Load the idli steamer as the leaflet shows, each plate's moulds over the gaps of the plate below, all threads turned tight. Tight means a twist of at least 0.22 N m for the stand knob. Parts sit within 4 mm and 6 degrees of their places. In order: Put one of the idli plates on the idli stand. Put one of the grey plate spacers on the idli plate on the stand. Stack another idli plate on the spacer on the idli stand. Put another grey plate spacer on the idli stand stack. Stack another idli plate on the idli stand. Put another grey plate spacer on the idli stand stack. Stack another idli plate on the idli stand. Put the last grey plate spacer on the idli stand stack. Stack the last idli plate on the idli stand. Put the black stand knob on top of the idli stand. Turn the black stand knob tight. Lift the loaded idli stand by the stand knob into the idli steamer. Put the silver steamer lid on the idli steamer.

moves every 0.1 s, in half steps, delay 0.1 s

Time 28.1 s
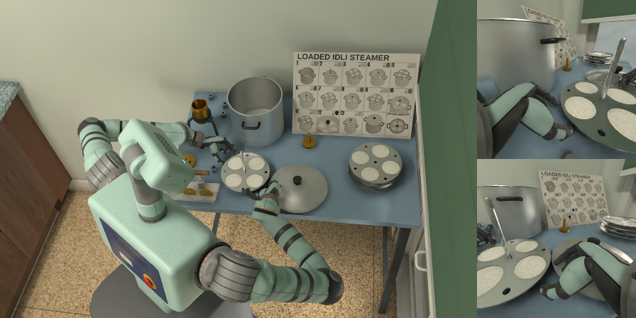C552 R482847487456571555577498564028t513511604i513567605m505537563e522818384 L452847523548570448425502434028t513489604i513433605m505463562e346791516

hold
hold
hold
hold
R500498500 L500496498
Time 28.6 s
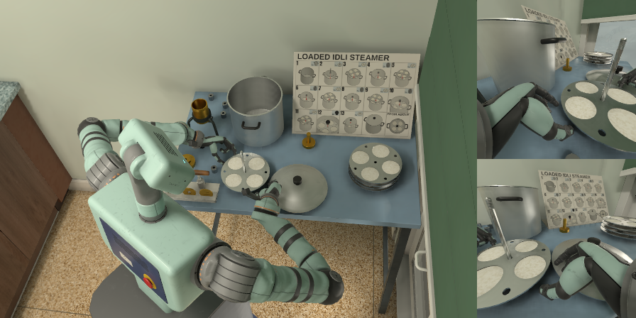C552 R482847487456571555577498564028t513511604i513567605m505537563e522818384 L452847523548570448425502434028t513489604i513433605m505463562e346791516

hold
hold
hold
R506488492 L494482504
R511476485 L487464511t500499500
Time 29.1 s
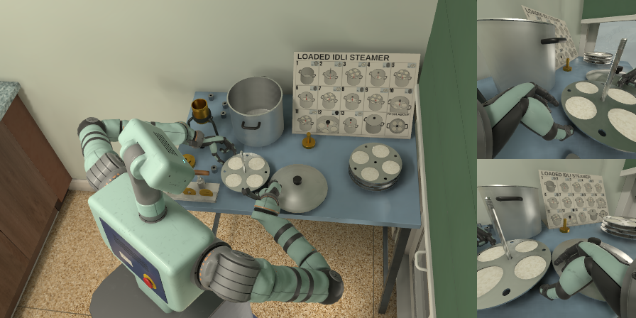C552 R483846487456571555577498564028t513511604i513567605m505537563e523818384 L451846524548570448425502434028t513489604i513433605m505463562e346790516

R511462485e520478495 L480444505500496500500t500494500i500505500
R507454488e520474501 L472436494500490500500t500498500i500502500
R506458492 L446462475500484502500t500494500i500506500
R504466494 L427498456498482502500t500501500i500499500
R500478496 L441518459498486500500
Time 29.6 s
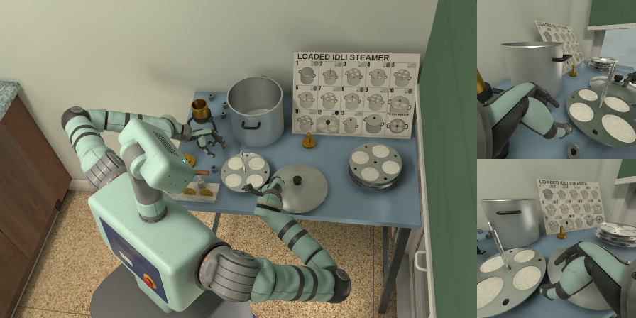C552 R485837484456571555577498564028t513511604i513567605m505537563e527813383 L439837521553571453433501426021t513484604i513437605m505463562e334776513

L464528474498488500500
L483520489
hold
hold
hold
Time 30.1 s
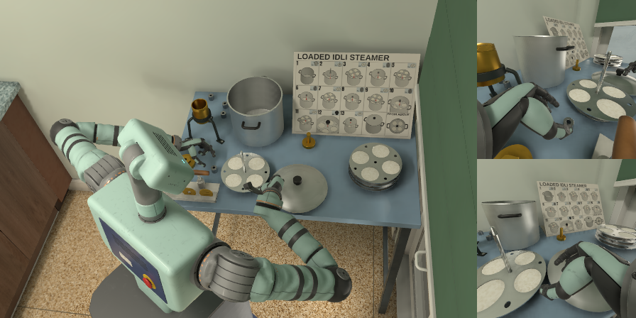C552 R485836484456571555577498564028t513511604i513567605m505537563e527812383 L435841518555570455437500423025t513486604i513435605m505463562e329782507

L506514492
L509530489
L509530489t500496500i500504500m500500499
L509524489t500498500i500502500m500500501
L509520489t500498500m500500501
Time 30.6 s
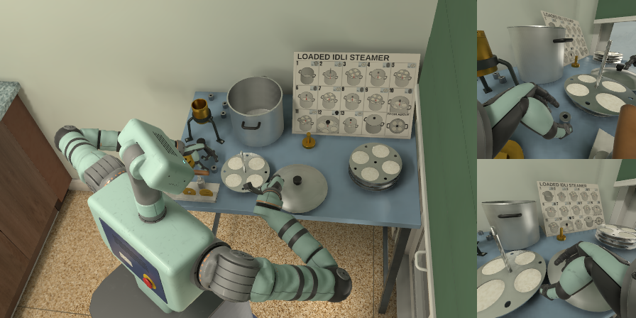C552 R485836484456571555577498564028t513511604i513567605m505537563e527812383 L437848516555570455436500423022t513484604i513437605m505463562e331790506

L510516491t500495499i500505499m500500499
L506508494t500499500i500501500m500500499
Lt500496500i500505500m500500498
Lt500500501i500500501m500500501
Lt500496500i500504500m500500499
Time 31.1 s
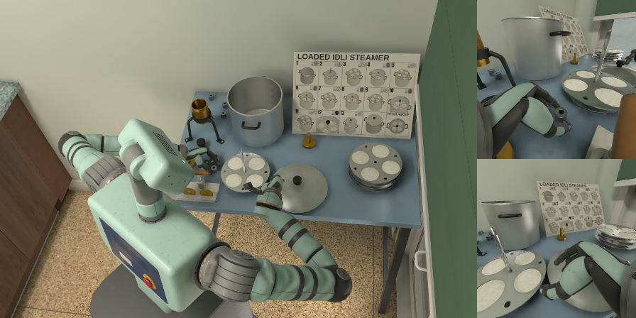C552 R485836484456571555577498564028t513511604i513567605m505537563e527812383 L438850515555570455436500423017t513481604i513441605m505464561e331794505

Lt500497500m500500501
Lt500495500i500505500
Li500504500
Lt500496500i500505500
Lt499496500i500505500
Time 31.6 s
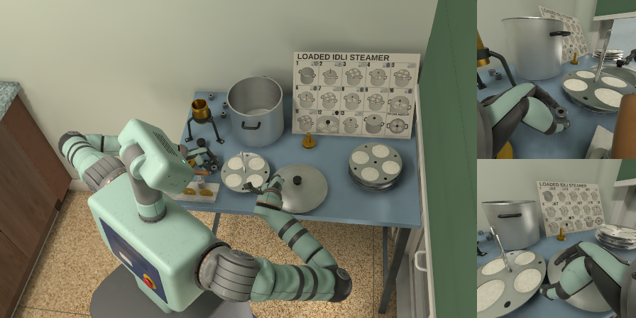C552 R485836484456571555577498564028t513511604i513567605m505537563e527812383 L438850515555570455436500423010t513477605i513445605m505464562e331794505

Lt500498499i500502499
Lt500495498i501505498m500500498
Lm500500497
Lt501494499i501506499
Lm500500497
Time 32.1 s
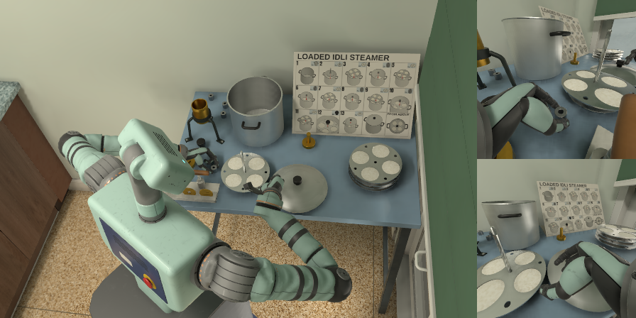C552 R485836484456571555577498564028t513511604i513567605m505537563e527812383 L438850515555570455436500423009t513476604i513447605m506464559e331794505

Lt500494499
Lm500500498
L500494498
L500478498
L502462496
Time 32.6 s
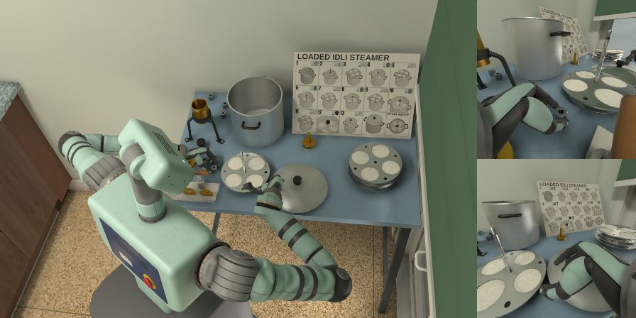C552 R485836484456571555577498564028t513511604i513567605m505537563e527812383 L438849515555571455436500423008t513476604i513447605m506463557e331793505

L506448496500502500500
L510434495500506500500
L516418493500510500500
L519406491500514500500t501494499m500499499
L521400491500514498500
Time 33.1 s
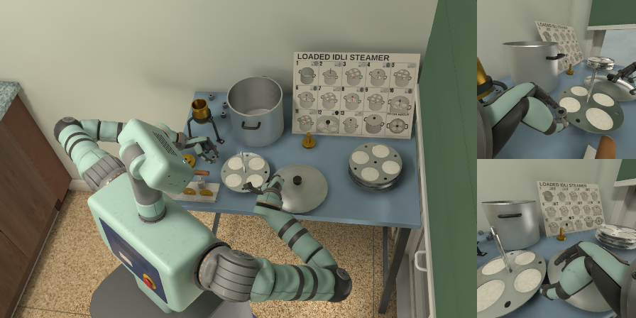C552 R485836484456571555577498564028t513511604i513567605m505537563e527812383 L441830514551571451431500428008t513476604i513447605m506463557e333777511

L525402490500514498500
L545418483500514500500
L567438476500516500500
L580466471500514498500
L582488471500512498500
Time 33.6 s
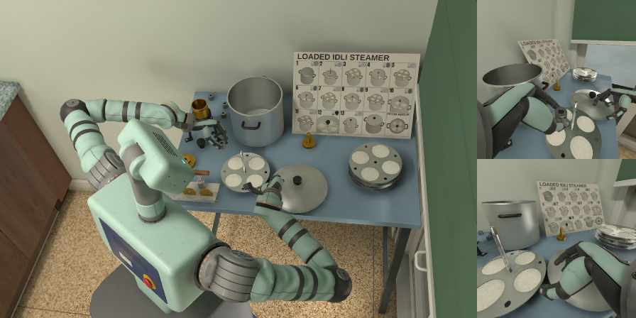C552 R485836484456571555577498564028t513511604i513567605m505537563e527812383 L456811509545570445422500437009t513476605i513447605m506462556e344773519

L567496474500510500500
L547496481500506500500
L523496489
hold
hold
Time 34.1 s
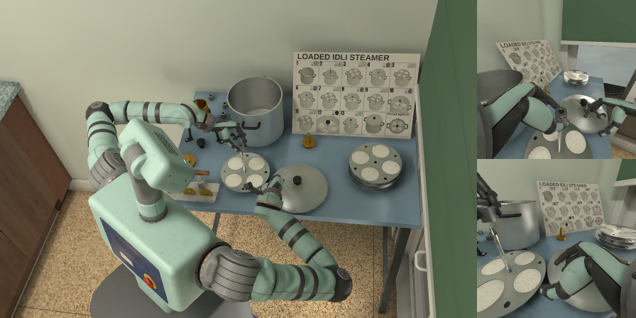C552 R485836484456571555577498564028t513511604i513567605m505537563e527812383 L467811505542570442419500442009t513476605i513447605m506462556e355781523

hold
hold
hold
L500504498502500502500
L498510498
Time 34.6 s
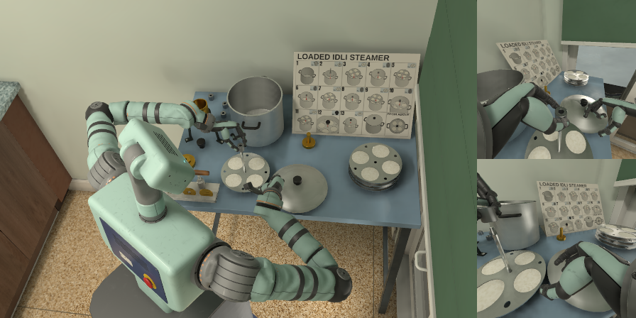C552 R485836484456571555577498564028t513511604i513567605m505537563e527812383 L466812506541571443419500442009t513476605i513447605m506462556e355781523

L498514498
L500516498
L500520498
L500528498
L500542498
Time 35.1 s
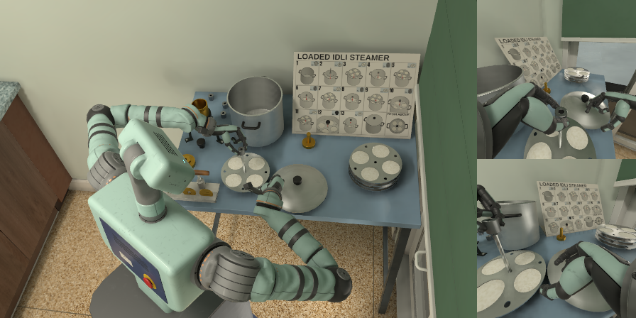C552 R485836484456571555577498564028t513511604i513567605m505537563e527812383 L466818506541571443419500442009t513476605i513447605m506462556e355785522

L500556498
L500564498502500500500
L498564498
L500558498
L500552496
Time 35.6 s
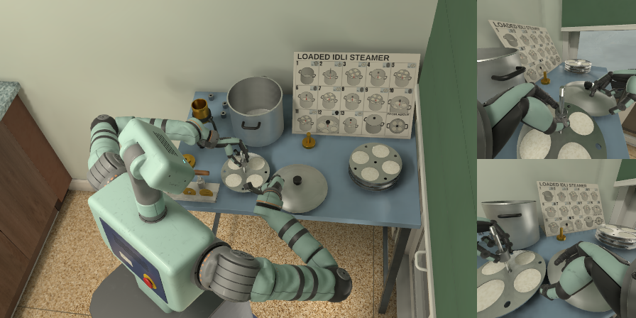C552 R485836484456571555577498564028t513511604i513567605m505537563e527812383 L466835506541571443419501442009t513476605i513447605m506462556e356795519

L498540496
L500522498t500496499i500504499
L500510498t500498500i500501500
Lt500501500i500499500
Lt500501500i500499500
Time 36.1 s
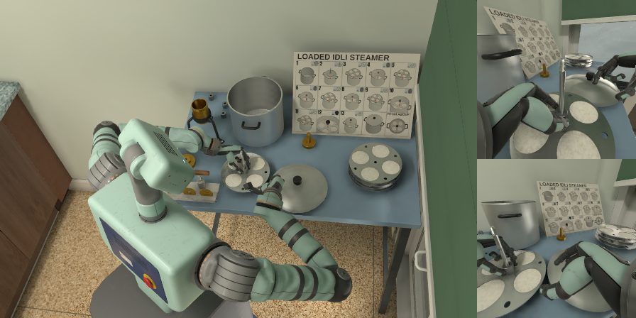C552 R485836484456571555577498564028t513511604i513567605m505537563e527812383 L466842506541571443419501442010t513477605i513446606m506462556e356799517

Lt500502500i500498500
Lt500503500i500498500
L500496498t500505500i500494500m500500501
Lt500506500i500492500m500501503
Lm500501504
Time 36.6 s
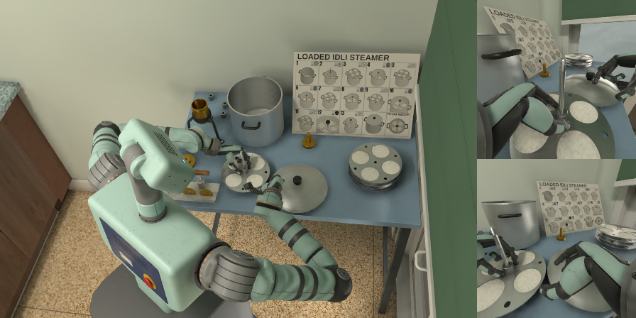C552 R485836484456571555577498564028t513511604i513567605m505537563e527812383 L466842506541571443419501442018t513482605i513440606m506463557e356798517

Lm500500504
Lm500500503
hold
Lm500500501
hold
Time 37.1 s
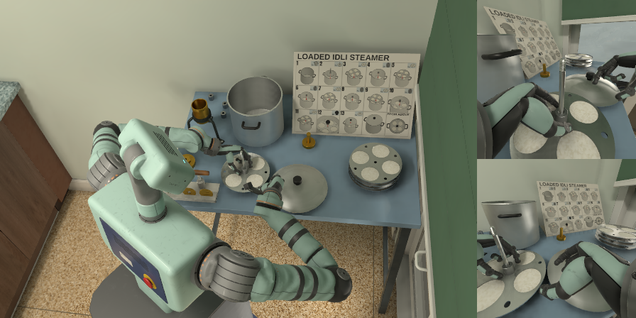C552 R485836484456571555577498564028t513511604i513567605m505537563e527812383 L466842506541571443419501442022t513484605i513437606m506463562e356798517

Lm500500501
hold
hold
R500478502 L492482506
R502456506 L487466515
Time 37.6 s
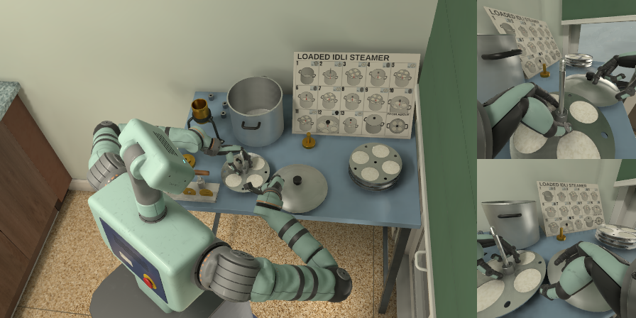C552 R485834485456571555577498564028t513511604i513567605m505537563e528812384 L466840506541571443419501442022t513484605i513437606m506463562e356797518

R503436510e518468525 L487452517
R505424512e520460531 L487438517t500502500i500498500
R505420512e518458533 L487422517500498500500
R505422512e516458531 L487410519500496500500
R504436508e512464525 L485406521500494500500t500503500i500497500
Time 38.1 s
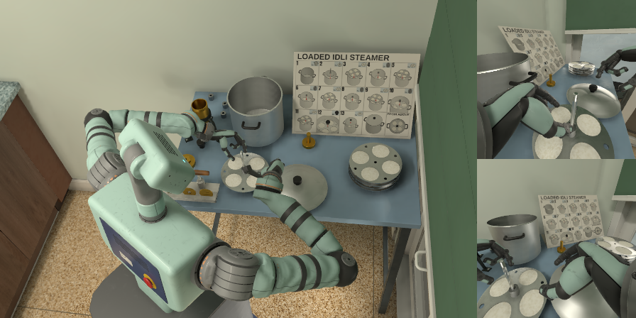C552 R486815488456571555577498564028t513511604i513567605m505537563e532802392 L462823512542572444420500440024t513486605i513435606m506463562e351783521

R502456504e509474517 L482410529500492498500t500502500i500499500
R502476502 L473440548500492498500t500502500i500498500
R500490500 L464472564500494498500
L467490558500496498500
L476496541500496498500
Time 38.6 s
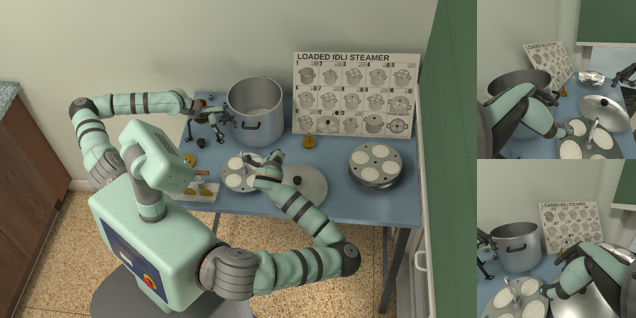C552 R487809489456571555577498564028t513511604i513567605m505537563e533798394 L455809526547571447424502435028t513488605i513433606m506463562e344771519

L487498521
hold
hold
hold
B501499496
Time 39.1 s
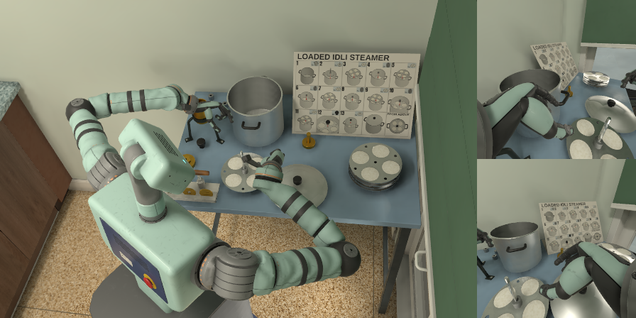C552 R487809489456571555577498564028t513511604i513567605m505537563e533798394 L453809529548571447425502434028t513488605i513432606m506463562e343771519

B505496485
B510491470
B515486455
R510500495 B518482443
B520480436
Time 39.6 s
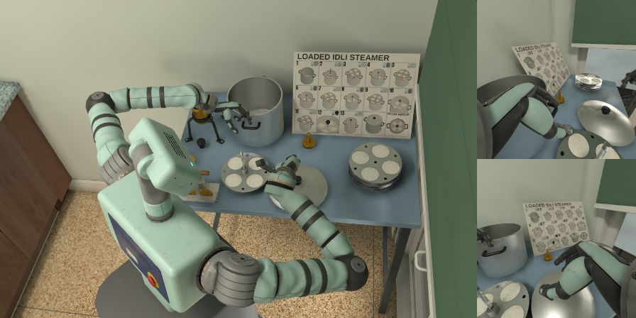C552 R506809479464571560585498553028t513511604i513567605m505537563e540798378 L478810523540570441417502445028t513488605i513432606m506463562e369772528

B521479432
B521479433
B519480438
B516484448
B513488460
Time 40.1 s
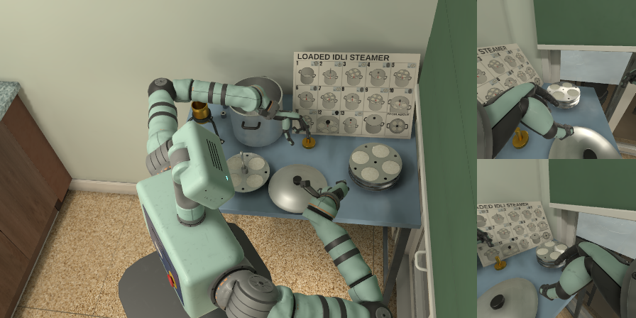C552 R537809454479571568595499531028t513511604i513567605m505537563e546798349 L521810503525571434406502466028t513488605i513432606m506463562e414771534

B509492475
hold
hold
hold
hold
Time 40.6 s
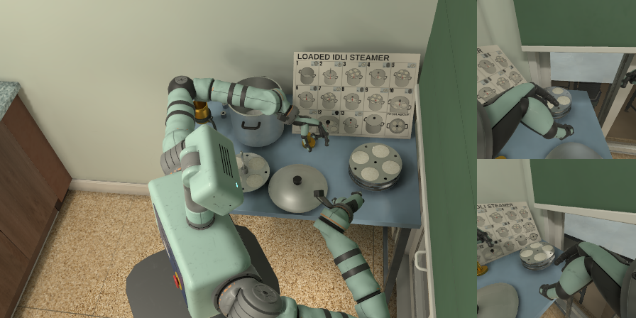C552 R542809449482571568596498527028t513511604i513567605m505537563e546798343 L527809499522571433404502471028t513488605i513432606m506463562e423771534

hold
hold
hold
hold
hold
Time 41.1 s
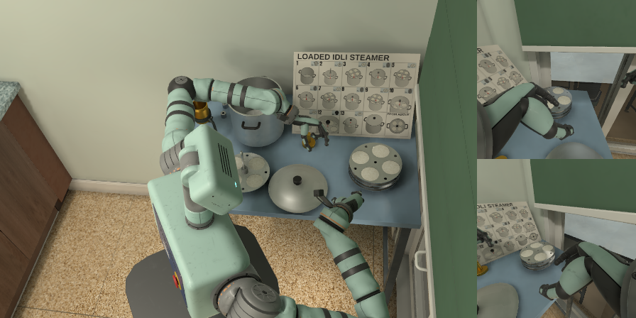C552 R542809449482571568596498527028t513511604i513567605m505537563e546798343 L528810499522571433404502471028t513488605i513432606m506463562e423771534

hold
R517508509 L515506509
R539520522500498500500 L535518520500498500500
R558530535 L552530531
R571536544500498500500 L565536542502496500500
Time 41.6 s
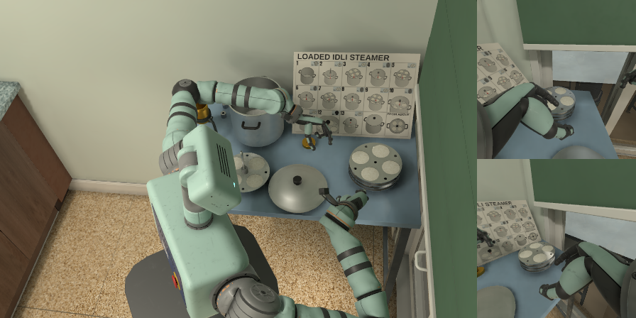C552 R550814454481571568596499528028t513511604i513567605m505537563e546799345 L535814504522570433405502470028t513488605i513432606m506463562e429778534

R577540547500496500500 L571540546
R579540547e504492540 L571540546500494500500
R579540547502498498500e503490548 L573540548
R579540549502496498500e499490556 L573540548502494500500
R577538547e498488564 L571538546
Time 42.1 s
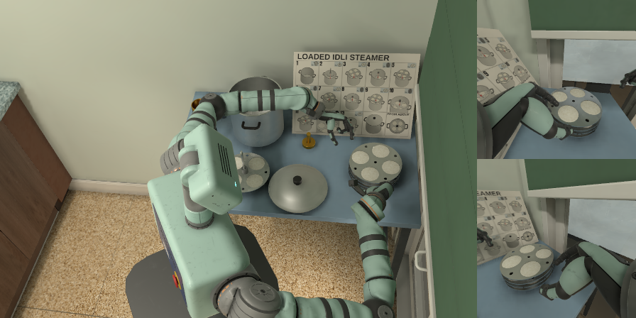C552 R572826468478571567595499532028t513511604i513567605m505537563e547797358 L555826517524570433406501467028t513488605i513432606m506463562e449791528

R571536544502498500500e496484568 L565536542502494498500
R556528535 L550528533
R539516522500500498500 L533516522
R519506509 L517506509
L504498500502498500500
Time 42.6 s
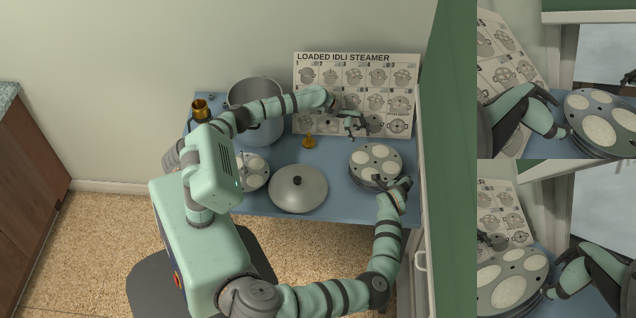C552 R585834477477571567594499533028t513511604i513567605m505537563e546794371 L567834526526570434406502465028t513488605i513432606m506463562e466795520

hold
hold
R496508502 L500506492
R494518506 L501518488502498500500
R494524506 L501522488
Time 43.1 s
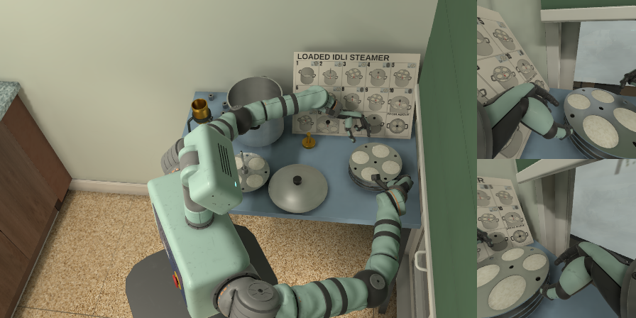C552 R585836478478571567594498533028t513511604i513567605m505537563e545795372 L568836524527571435407502464028t513488605i513432606m506463562e466796519

R496524504 L501522490
R494520504 L499518490
R494514502 L499514490
R494506504 L502506492
R494500506 L501500490
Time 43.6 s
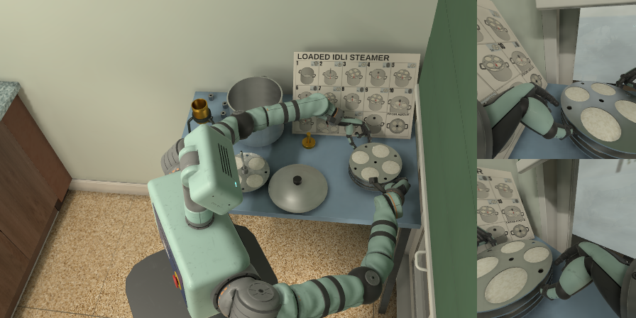C552 R584841480478571567594498533028t513511604i513567605m505537563e543797376 L569841523527571435407502463028t513488605i513432606m506463562e467799517

R494498504 L499498488
R494496504i500500501 L499496488
R494496504 L501496488
R494498506t501500501 Lt501501500
L502498492t502501500
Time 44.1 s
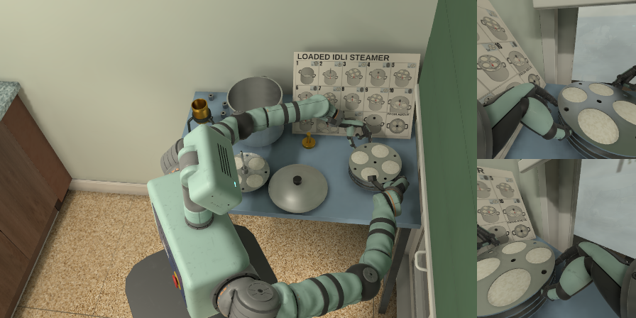C552 R584841481478571567594498533029t511511604i513568606m505537563e542797377 L569841521527571435407502464028t510488605i513432606m506463562e467799517

Rt502501501 Lt503501500
Rt503501501 Lt504501500
Lt505501500
R494498502t503501500i500500499 L502498492
R494490504t503501500 L502490492t505501500
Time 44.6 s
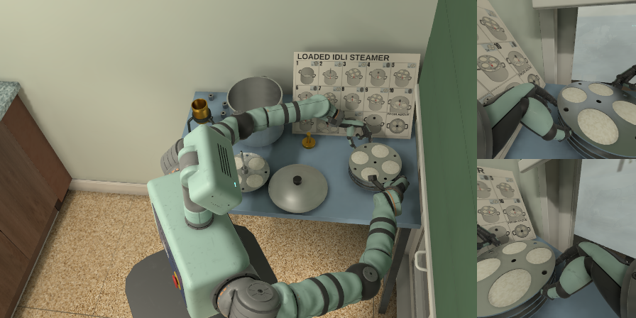C552 R584841481477571567594499533028t511511605i513568605m505537563e542796377 L569841521527571435407502464029t510489604i513432606m506463562e467799517

R494480502 L500478492t506501500i500500499
R492468498t503500500 L496466492
R488458493 L489458491500500500500
R479446485 L481446485t502499500
R471436482i501499501e518482469 L473436480
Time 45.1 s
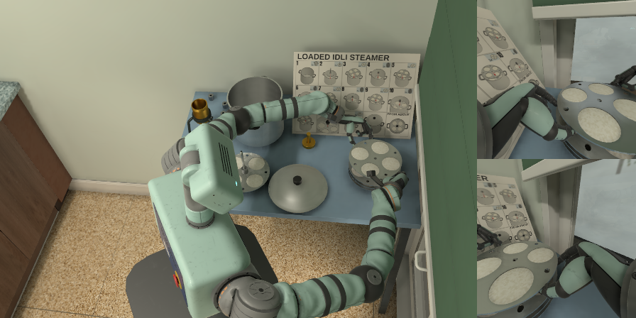C552 R581832481478571567594498533029t514511605i512568605m505537563e545795373 L567832519527571435407502464030t515490604i513433605m506463562e462795522

R467430478e520478467 L469428478t501499501i500500501e462460532
R463426476e518478467 L465424476
R456428471e514480465 L458428470t500498501
R448436467t500500499e512484463 L452438465
R440452462e510494461 L442450461
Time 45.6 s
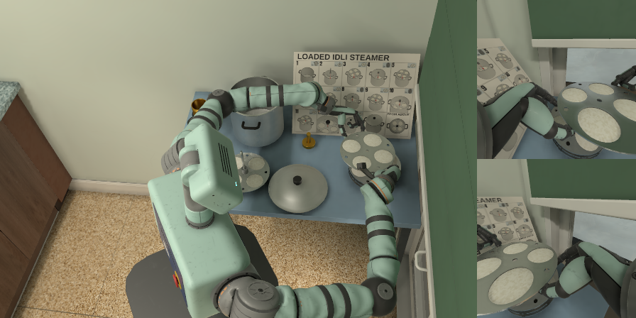C552 R571814474478571567595498532029t514511605i513568606m505537563e549790362 L557814513527571435407502463029t513489605i512432606m506463562e449783531

R433466456t499500500i500498500e506502462 L435466456t501498500
R429480454500500500500e500508462 L431480452t501499499
R427492452e498514464 L429490452t501499499
R425498452i501499500e496516466 L429496452
R427498452 L429498452
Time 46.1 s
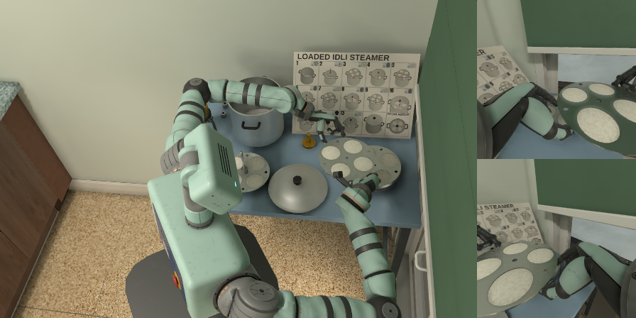C552 R552810462479571568595497532028t513511605i512567606m505537563e549793352 L538810500527571435407502463028t513489604i512432606m506463562e432773535

R431498454 L433496454500502500500
R435500458 L439498458t501500500
R448498467 L452498467
R463498476 L465496476
R481498487500500502500i500500499 L481496487
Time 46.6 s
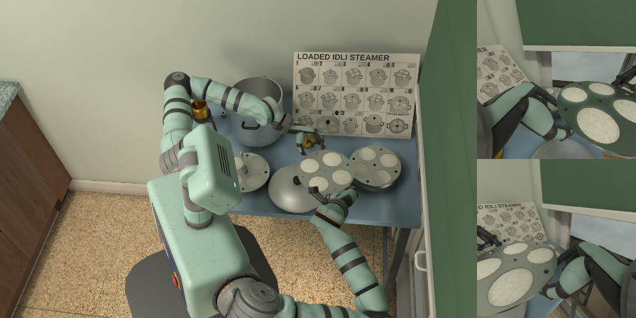C552 R537810452479571567595498532028t513511605i513567606m505537563e547797346 L523810491527571435407502464028t513489604i513432606m506463562e421765534

R494498494
R498498498 L500498496
hold
hold
Ri500500501
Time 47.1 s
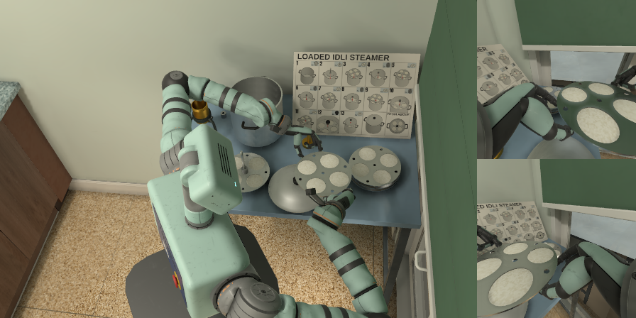C552 R536810452478570568595499532028t513511605i513567605m505537563e547798346 L522810491526571435407502464028t513489604i513432606m506463562e420765534

Lt500500501 B500500501
Rt499500500 B499501504
Ri501500500 B498502507
B497503509
Lt501499500 B496504511
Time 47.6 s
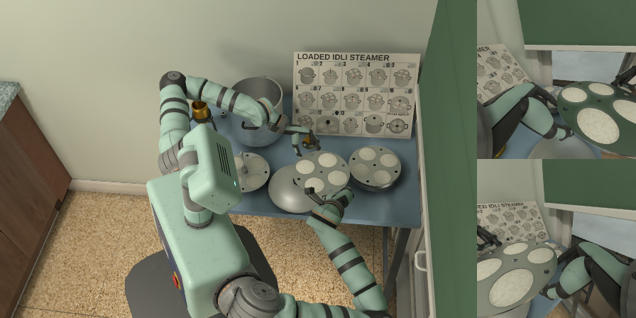C552 R535810454477570567594499534029t512511604i513568605m505537563e547797349 L520810492528571435407502462029t512489605i513432606m506463562e417765534

B496504512
Rt501500500 Lt502499500 B495504514
Ri500499500 B495505516
Lt502499499 B495505516
B495505516
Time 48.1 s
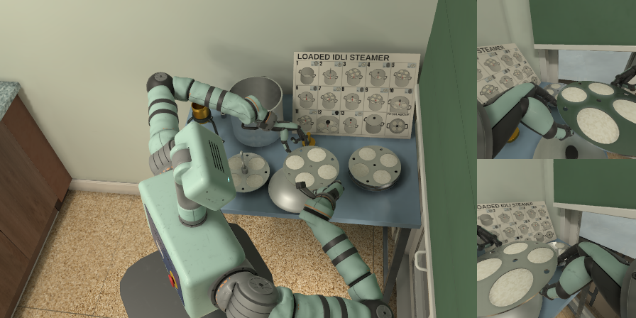C552 R528810460473570566592498539029t512511605i513568605m505537563e546797356 L511810498531571437410502457028t512489605i513432606m506463562e406765534

B495505516
Lt502500500 B495505516
B495504514
B495504513
B496503511
